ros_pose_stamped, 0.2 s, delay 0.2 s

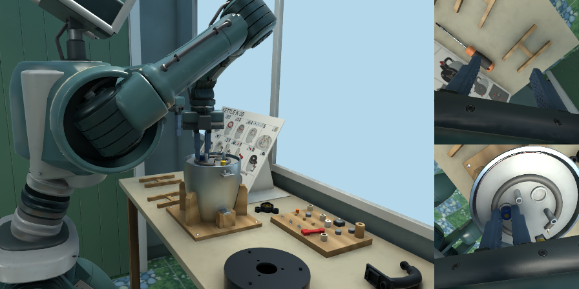R 342 47 969, 0 0 -100, 96 -26 0, 14. L 346 333 986, 0 0 -100, -50 87 0, 72. Base. Camera -63 -829 1207, 45 87 -21, 89 -46 1
right_pose: {position: {x: 0.3421, y: 0.0469, z: 0.9692}, orientation: {x: -0.795, y: -0.607, z: 0.000, w: 0.000}}
right_gripper: {position: 0.0144}
left_pose: {position: {x: 0.3459, y: 0.3328, z: 0.9862}, orientation: {x: 0.257, y: -0.966, z: -0.002, w: 0.000}}
left_gripper: {position: 0.0722}
base: {forward: 0.0000, left: 0.0000, turn_left: 0.000}

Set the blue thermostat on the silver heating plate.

right_pose: {position: {x: 0.3422, y: 0.0470, z: 0.9692}, orientation: {x: -0.795, y: -0.607, z: 0.000, w: 0.000}}
right_gripper: {position: 0.0297}
left_pose: {position: {x: 0.3460, y: 0.3328, z: 0.9862}, orientation: {x: 0.257, y: -0.966, z: -0.002, w: 0.000}}
base: {forward: -0.0002, left: -0.0001, turn_left: 0.000}
